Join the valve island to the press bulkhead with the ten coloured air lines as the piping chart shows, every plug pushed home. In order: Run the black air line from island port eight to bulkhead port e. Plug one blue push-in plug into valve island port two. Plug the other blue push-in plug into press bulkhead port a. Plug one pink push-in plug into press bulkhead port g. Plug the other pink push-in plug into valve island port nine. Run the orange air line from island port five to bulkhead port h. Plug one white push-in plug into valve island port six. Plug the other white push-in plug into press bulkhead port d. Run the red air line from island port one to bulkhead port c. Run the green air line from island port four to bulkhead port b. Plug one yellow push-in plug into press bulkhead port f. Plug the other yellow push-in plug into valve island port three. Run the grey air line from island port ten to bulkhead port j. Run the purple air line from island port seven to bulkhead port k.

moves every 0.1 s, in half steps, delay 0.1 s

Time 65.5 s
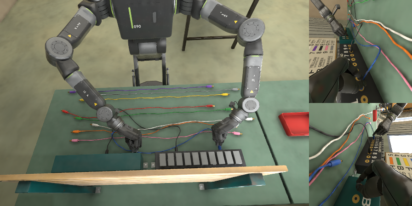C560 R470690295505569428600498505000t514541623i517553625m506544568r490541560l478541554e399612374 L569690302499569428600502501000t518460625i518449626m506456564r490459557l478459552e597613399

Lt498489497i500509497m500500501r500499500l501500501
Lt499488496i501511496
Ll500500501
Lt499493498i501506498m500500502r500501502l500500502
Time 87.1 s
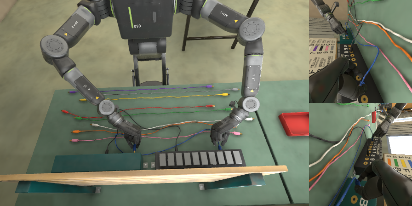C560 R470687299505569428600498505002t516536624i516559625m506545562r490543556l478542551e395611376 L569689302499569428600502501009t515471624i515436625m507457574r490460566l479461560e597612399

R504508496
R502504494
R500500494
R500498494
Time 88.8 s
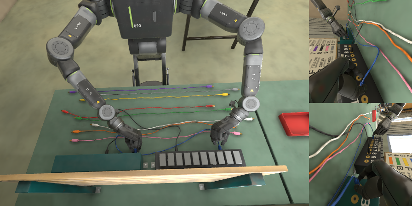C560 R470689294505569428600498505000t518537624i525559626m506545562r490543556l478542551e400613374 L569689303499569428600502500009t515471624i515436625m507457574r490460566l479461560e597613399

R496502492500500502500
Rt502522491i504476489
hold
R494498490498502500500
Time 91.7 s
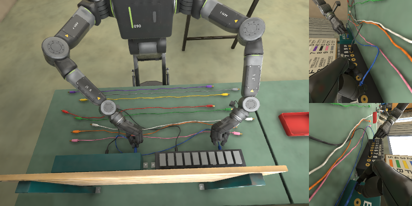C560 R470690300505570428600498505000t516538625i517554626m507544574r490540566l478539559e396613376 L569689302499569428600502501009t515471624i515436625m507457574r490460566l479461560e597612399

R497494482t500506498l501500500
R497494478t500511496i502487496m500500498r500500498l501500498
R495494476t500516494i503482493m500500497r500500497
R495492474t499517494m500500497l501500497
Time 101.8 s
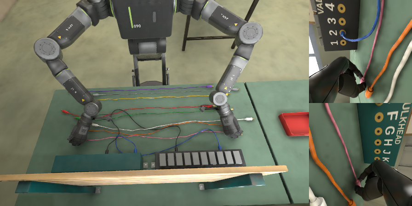C560 R390701311428569495505499400001t515534624i516557625m507544569r490540561l479539556e380619385 L598701318571569487516502599001t515465624i516442625m507457571r491460562l479461557e600621404

R502470500498494500500t501512496i502488495m500500497r500500497l500500498 L494470498500506500500t502488497i502511496m500500497r500500497l500500498
R504462500500488500500t501508497i499490496m500500497l500501498 L490462498500510500500t501491497i501509497m500500497r500500497l500500498
R506456500500482500500t504508498m500500497r500501498l500501498e478468513 L484456497500516500500m500500497l500500498
R506454498500474500500m500500497l500501498e471464519 L480454497500524500500m500500497r499499498l500499498e516470515
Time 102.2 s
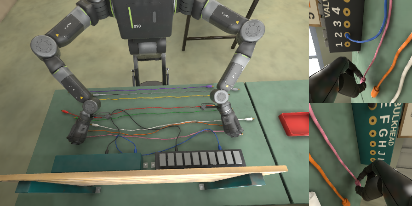C560 R391697311428569492510498400001t513535623i517558625m507544566r491540559l479540553e378616386 L596697318570569484520502598001t514466624i516442625m507456567r491460559l479460554e602618405

R506454498500468500500m500501498r499501498e463470529 L474454497500530500500m500500497l500499498
R508458500500464500500e455486541 L468456495500532500500
R510460500500462500500 L460460495500534500500m500499498r500499499l500499499
R510466500500462500500m500500499r500502499l500501499 L452466496500534500500
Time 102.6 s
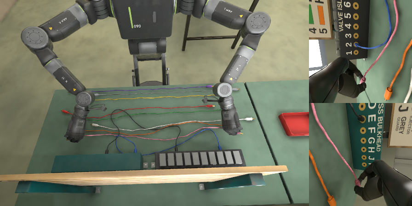C560 R393687309433569474535498406003t516533624i516557625m507545563r490541557l479541552e368610394 L590687316565569469542502591001t514466624i516442625m507456564r490459557l479459552e606611410

R516474499500462500500t501511497 L442476496500534500500
R520484501500460500500t501512496 L430484496500534502500r500499499
R526490501500460498500t501511497 L418490495500536502500
R528496501500460498500t501513496i502488496 L410494495500536500500e485492477
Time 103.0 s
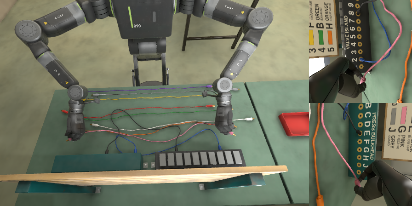C560 R396682308441569458557499418003t516534624i516557625m507545563r490543556l478542551e364608398 L579683314557569456560502580002t514466624i516442625m507455563r490458557l478459551e606610410

R528498501500462500500t501515495i503486495 L408496495500534500500
R526498501500462500500t501517494i503483494 L406496495500534500500
R528496501500462500500t501515495i502485495 L408496495500534500500
R528496499500462500500t501517494i502484493 L410498495500536500500
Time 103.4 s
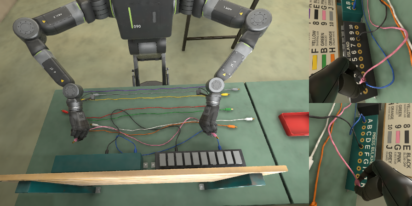C560 R403682308455569443578499437002t516534624i517557625m507545562r490543556l478542551e362608401 L559682312544569443579502562002t514466624i516442625m507455563r490458556l478458551e602609405

R528498495500460498500t501510497i501490497 L410498491500536502500
R528498491500460498500t501512496i502488496 L410500487500534502500e461494461
R529498485500462500500t501511496i502490496 L411500483500534500500e453490456
R529500481500462500500t501510497i502490496 L409500481500536500500e447490454
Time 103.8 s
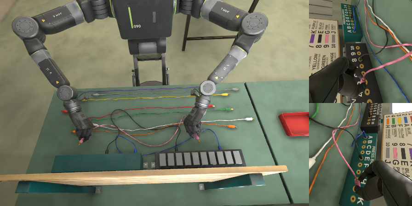C560 R409682306473569433592498461002t515534624i516557626m507545562r490543556l478542551e362606401 L539682309528569434592502540002t514466624i516442625m507455563r490458556l478458551e596608398

R529502481500462500500 L409502479500536500500
R527504483500464500500 L417504479500532500500t502489497i502510497r500499500
R525506483500466500500e523516475 L427506480500530502500t502490497i502509497
R519512485500472500500 L443512482500524502500
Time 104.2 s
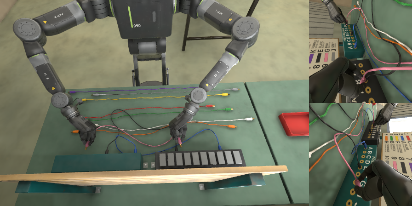C560 R416683301492569428599499487003t515534624i516557625m507545562r490543556l478542551e367605395 L520683304511569429599501516002t514466624i516442625m507455563r490458556l478458551e584606389

R512516486500480500500 L462516485500518500500t501489497i501511496
R510512488500486500500i501491497 L478514489498512500500t502491497i501509496
R504514494 L492512494i501509497
R504508498500498500500 L500508498t502490497
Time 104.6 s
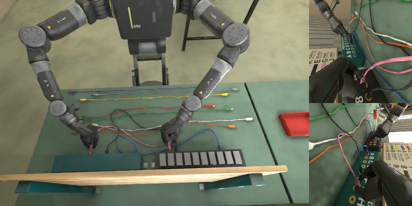C560 R419686298504569428600499504003t515534624i516557625m507545562r490543556l478542551e371610391 L510686300501569428600501502002t514466624i516442625m507455563r490457556l478458551e577609384

L504502500500502500500t501490497
hold
R500496500
hold
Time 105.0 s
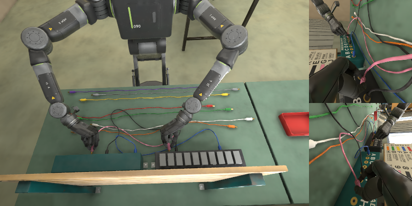C560 R419688298505570428600498505003t515534624i516557625m507545562r490543556l478542551e371611391 L510688300499569428600501500002t515466624i516442625m507455563r490457556l478458551e576610383

hold
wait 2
R504496502 L502498504
R506496502 L504498504
hold
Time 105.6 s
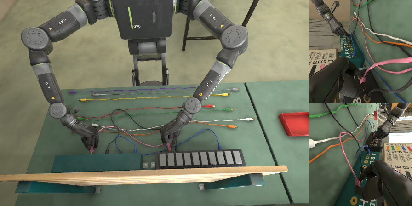C560 R420687297504570428600498505003t515534624i516557625m507545562r490543556l478542551e372611390 L510688300499569428600501500002t514466624i516442625m507455563r490457556l478458551e576611384

R502496502
hold
hold
R500502500 L500504500
R500508498 L500508498
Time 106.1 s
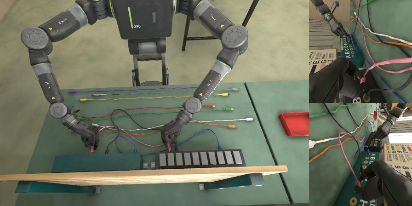C560 R420687297504570428600498505003t515534624i516557625m507545562r490543556l478542551e372611390 L510688300499569428600501501002t514466624i516442625m507455563r490457556l478458551e576611384

R502508496 L500508496500498502500
R502504494 L500504494
R502498492 L500500494
R500496494 L502496494
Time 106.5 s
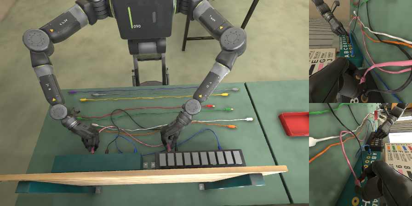C560 R420689296504570428600498505003t515534624i516557625m507545562r490543556l478542551e373613389 L510690299500569428600502501002t514466624i516442625m507455563r490457556l478458551e575613383

R500496496 L502496496
Lt501489497i501511496
Lt501487496i502513495
Lt502485495i503515494
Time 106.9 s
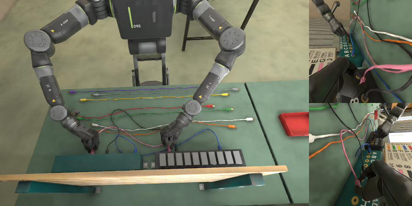C560 R420689295504570428600498505003t515534624i516557625m507545562r490543556l478542551e374613389 L510690298499569428600502501002t515466624i516442625m507455563r490457556l478458551e575613383

Lt502482494i503517493
L502498498t502479492i503520491
L502498496t502478492i503521491
L502498494t502478491
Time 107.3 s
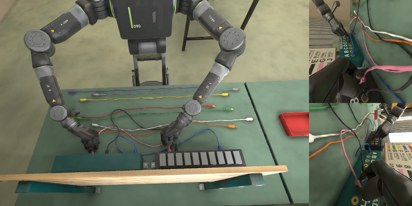C560 R420689295504570428600498505003t515534624i516557625m507545562r490543556l478542551e374613389 L510690298499570428600502501001t515465624i516443625m507455563r490457556l478458551e575613383

hold
Rt500510497
Lt506480492i497521490
hold
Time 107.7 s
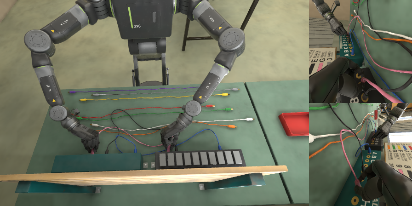C560 R420689295504570428600498505003t515534624i516557625m507545562r490543556l478542551e374613389 L510690297500570428600502501000t510463623i523444625m507455563r490457556l478458551e574613383

Lt512481493
Lt513479492i501519491
hold
hold
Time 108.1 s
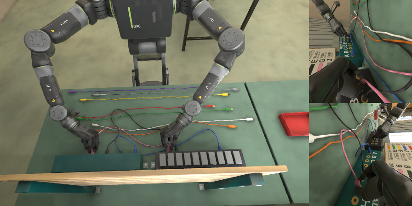C560 R420689295504570428600498505002t515534624i516557625m507545562r490543556l478542551e374613389 L510690298499570428600502501000t511465623i519444625m507455563r490457556l478458551e574613383

R502498498 L502496500t509483494i495516492r499499499
R500496494 L502494500t508491497i492509496m500499499l500500499
R500496490 L504492496i495509496
R500498488t500513496i502488496 L506496488t505487496
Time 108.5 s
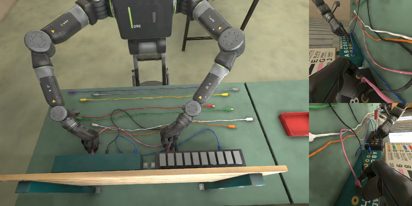C560 R420689294505570428600498505002t515534624i516557625m507545562r490543556l478542551e375613388 L510689297499569428600502501000t519464623i516445624m507455562r490457556l478458551e574612382

R500498486t500515495i502486495 L502500488t497495499i501503499
R499498484498500500500t500518494i503484494 L502500490t496493498i501506498m500500501
R498496488t501520493i504481493 L502498494t495504502i499495503m499502512r501503511l501503509
Rt501522492i504479491 Lt497501502i499497502
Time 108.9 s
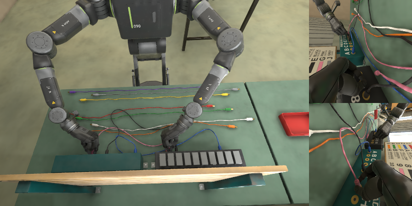C560 R420689293505570429600498505002t516534624i516557625m507545562r490543556l478542551e376614387 L511689295500569428600502501000t518459622i517448623m507454562r489456555l478458550e572613382

Rt500522491i502477490 Li499499502r500502509
Ri500477489 Lt499497501i500503501
R500496500500500500500 Lt499496500i500504500m500500501
Lt500495499i501506498r500500499
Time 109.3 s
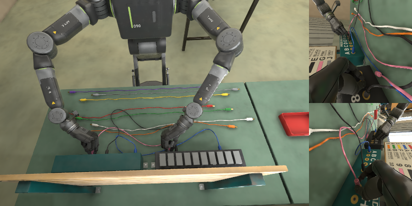C560 R420689292505570428600498505000t516536624i517557626m507545562r490543556l478542551e376614387 L511689294500569428600502501000t515460625i516446626m506457574r490460566l479461559e572613382

Lt501488496i502512495m500500497r500500497l500499498
Lt502483493i503517493l501500497
Lr500500497l501499497
R500496496 Lt501493498i501507498m500500497r500500497l501499497
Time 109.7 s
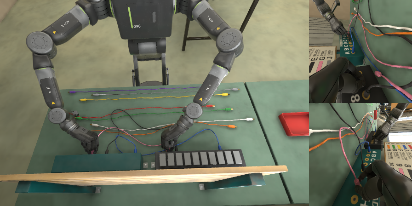C560 R420689293506570429600498506001t515535624i517557625m507545562r490543556l478542551e376614387 L511689294500569428600502501000t515458624i517448625m506456572r490460564l479461558e572613382

R500496492 Lt501497499i501504499m501500497r500500497
R498496488498502502500 Lt501498499i501503499m501500497r500500497l500500498
R499496484 Lm500500498r500499498l500499499
R497496484 Lr500499499
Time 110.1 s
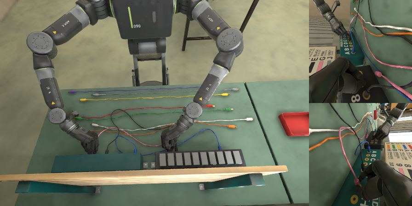C560 R420689292505570429600498505000t516536624i517557625m507545562r490543556l478542551e377614386 L511689295500569428600502501000t515459624i517447626m507456568r490460560l479460554e572613382

Lr500499500
Ll500500501
Lm500500501
hold
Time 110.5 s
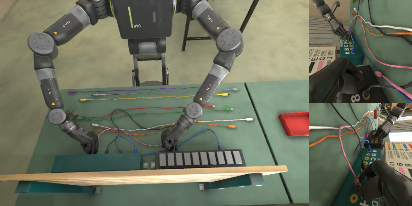C560 R420689291505570429600498505000t516535623i517557625m507545562r490543556l478542551e377614386 L511689294500569428600502501000t515459624i517447626m506456567r490459560l479459554e572613382

Rt501520493i502479491
R500496496t501517493i502481492
R500498500t500513496i499486495 Lt500497498
R500500502t499505499i496494498
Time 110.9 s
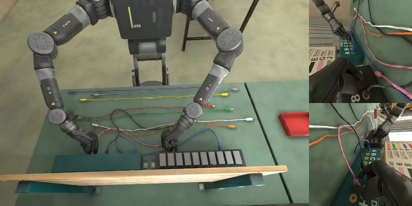C560 R420689291505570428600498505001t517535624i520557626m507545562r490543556l478542551e377614386 L511689294500569428600502501000t515459624i517447626m506456568r490458560l478459555e572613382

R500498500t499500500i499500500
Rt501499500i501501500
Rt500499500i500502500
Rt500498500i500502500
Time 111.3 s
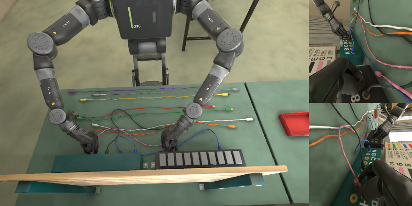C560 R420689291504569428600499505004t516534624i518560626m507545562r490543556l478542551e377614386 L511689294500569428600502501000t515459623i517448626m506456568r490458560l478459555e572613382

Rt500497499i500502499
hold
Rt500499500i499502500m500499503r500499502l500499502
Rm500499506r500499504l500499503
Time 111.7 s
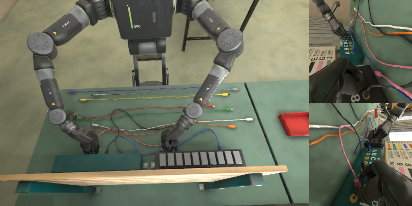C560 R420689291504569428600499505007t516531623i518561625m507545562r490543556l478542551e377614386 L511689294500569428600502501000t515459623i517448626m506456568r490458560l478459555e572613382

R502498506t499500501i498502500r500497505l501497504
R501498520m499500506r500499506l501499505
R501500534t500499501
R499500542t500499500m500501504r500500504l500500503
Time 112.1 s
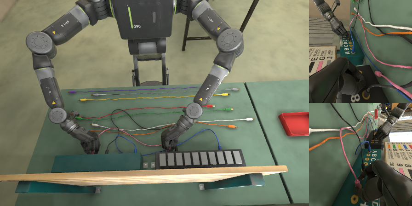C560 R420689293504569428600499505008t515531624i516564625m506543570r490540562l479539556e376614387 L511689294500569428600502501000t515459623i517448626m506456568r490458560l478459555e572613382

R499502540t500502500i500498500m500500504r500500503l500500503
R499500524t500505500i500496500
R502500508i500496500
R502498500500500500500t500504500i500495500
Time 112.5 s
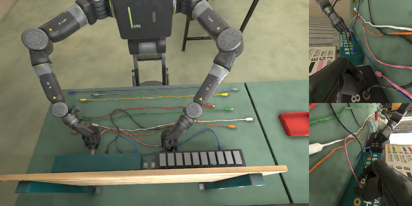C560 R419690299504569428600499505005t515533624i516562625m506543574r490541566l478539559e370613392 L511689294500569428600502501000t515459623i517448626m506456568r490458560l478459555e572613382

R504498498t500505500i501495500
Ri501495500
R502496498t500504500i501495500
R500496494t500505500i500495500
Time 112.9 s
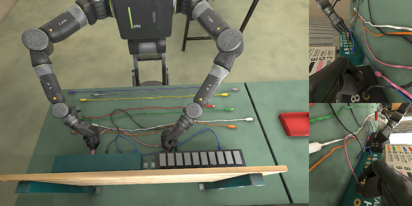C560 R419690299504569428600499505000t515538625i517556626m506543574r490541566l478539560e371613391 L511689294500569428600502501000t515459623i517448626m506456568r490458560l478459555e572613382

R500494490i500495500
R498494486t499506500i500494499
R499494482t499503499i501496499
R499494480t499509497i502491497m500500499r500500499l500500499
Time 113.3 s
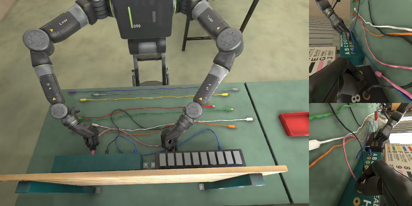C560 R419690298505570428600498505000t517540626i516553626m506543574r490541566l478539560e372613391 L510689295500569428600502501000t515459623i517448626m506456568r490458560l478459555e572613382

R499494480t499515495i502486495m500500497r500500497l500500497
R497494478t499519493i503484493l501500497
R497494476t499520493i503484493m500500497r500500497
R497494478m500500497r500500497l501501498
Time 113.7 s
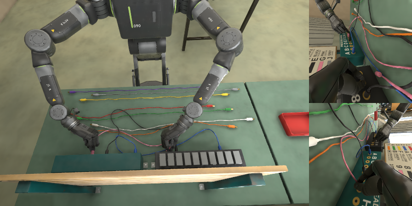C560 R419689296505570429600498505000t521540626i521550625m506543571r490541563l479540557e374614389 L511689295500569428600502501000t515459623i517448626m506456568r490458560l478459555e572613382

Rt496520493m500500497l501500498
Rm500500497r500500497l500500498
Rt498522493m500500497r500500497l500500498
Rm500500497l500500498
R496494486t498521493i503485494m500500497r500501497l500501498
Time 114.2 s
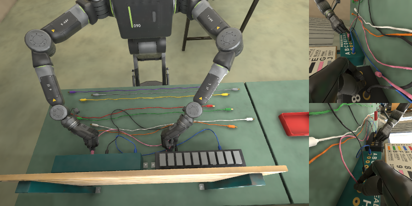C560 R420690296505570429600498505000t519539626i517550625m506544567r490540559l479540554e374614389 L511689295500569428600502501000t515459623i517448626m506456568r490458560l478459555e572613382

R500496502t498520494i503486495m500500497l500501498
R500498510t498519494m500501498
R500498508r499501499l500501499
Rt494516494i496486494m500501499
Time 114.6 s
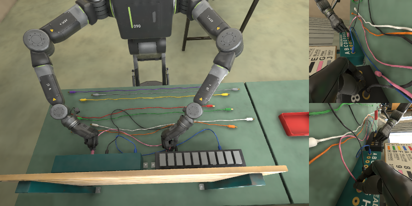C560 R420689297504569428600499504000t523540626i524552626m506544563r490541557l478541552e372613390 L511689294500569428600502502000t515459623i517448626m506456568r490458560l478459555e572613381

Rr499501499
R502498508r500501499
Rt498512496i503488496r500501500
Rt498513496i503487496
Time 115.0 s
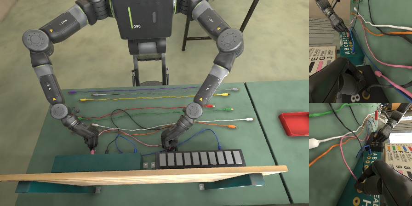C560 R419690297504569428600499504000t518541626i516553626m506545563r490542556l478542551e372613391 L511689294500569428600502502000t515459623i517448626m506456568r490458560l478459555e572613382

Rt498511496i502489496m500500501r500500501l500500501
R502496504t497503498i500498498m500499505r500499504
R500494502t496494498i497510500m500498508r500497505l500499504
Rt496492498i498513500m500500506r500499505l501498505
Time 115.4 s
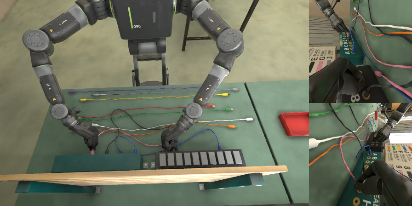C560 R420690297504569428600499505000t519538626i517552626m506544564r490542557l478542552e372613391 L511689294500569428600502501000t515459623i517448626m506456568r490458560l478459555e572613382

Rt497491498i498514499m500500506
Rt499494500i499508499m500500505r500500502 Lt500496499
R502498502t500498500i500502500r500500502l500500502
Ri500499500m500500501r500500502 Lr500500501
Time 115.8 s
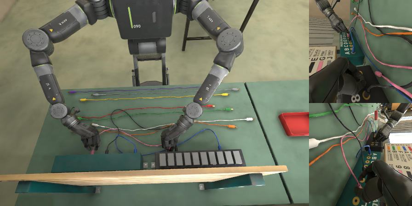C560 R419689297504569428600499504010t515530624i515565625m506544573r490541562l479540557e372613391 L511689294500569428600502501000t515459623i517448626m506456568r490458560l478459555e572613382

Rr500500502l500500502 L500498510500502500500t501500500i500499500m500500501r500500502l501501501
Rr500500502 L499498518500504500500t500508500i499492500m500500504r500502503l501502503
Ri500499500 L501496530500508500500t500513500i498487500m500500506r500501505l500501504
Rl501499501 L501498538500512500500r500501503l500501504
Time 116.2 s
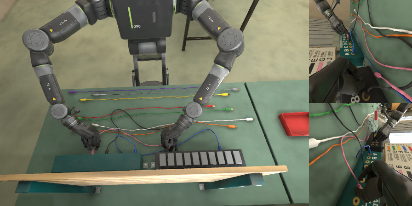C560 R419689297504569428600499505010t515530624i515565625m506543574r490541565l478540559e372613391 L510689296499569428600502500000t515461624i517446626m506457569r490459562l479460556e573612382

L501502540500518500500r500500502l500500502
L503506534500524500500t500502501r500500501
L507508528500530500500
L507510524500534500500
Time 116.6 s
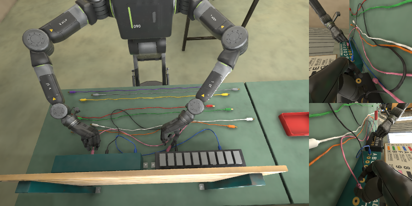C560 R419689297504569428600499505009t515530624i515564625m506543574r490541566l479539560e372613391 L510690303490569429599502488011t515472624i515435626m506456574r490460565l479461559e578612384

L507510522500534500500
L507510518500532500500
L506510506500528500500
L506514496500522500500
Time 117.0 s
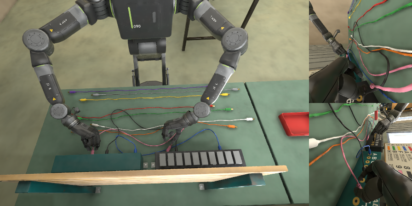C560 R419689297504569428600499505009t515530624i515564625m506543574r490541566l479539560e372613391 L510692308473569433593502464011t515472625i515435626m506456574r490460566l479461559e578614385

L504514486500516500500
L505514480500512500500
L505510480500508500500
L504506486500504500500t499500500i500501500
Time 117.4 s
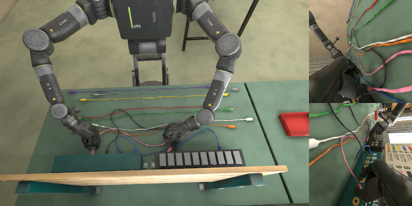C560 R419689297504569428600499505009t515530624i515564625m506543574r490541566l479539560e372613391 L511696305465569437588502452011t516471625i515435626m506456574r490460566l479461559e572619382

hold
L500498498
Lt498501500
hold
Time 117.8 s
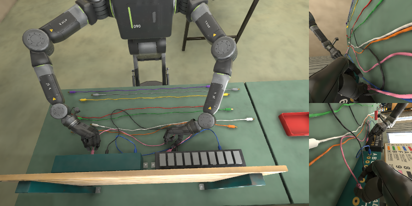C560 R419689297504569428600499505009t515530624i515564625m506543574r490541566l479539560e372613391 L511697304463569438587502451009t516470624i515436626m506456574r490460566l479461559e569621381

hold
L498500498494498504500t497504500i499498500
L498502494488496508500i500498500
L498502492488494508500t497504500
L498500490490496506500
